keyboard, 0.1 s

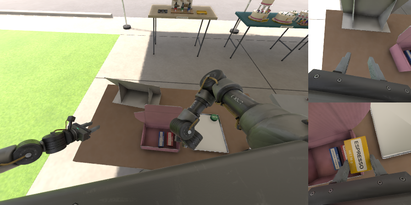R 174 698 233, 4 94 33, 99 1 -13, 54. L -364 635 288, 31 67 68, 91 0 -42, 48. Base. Head -10 54. Camera 1615, 0 81 59, 100 0 0

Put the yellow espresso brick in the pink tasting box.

R> a29 w5 q1 x4
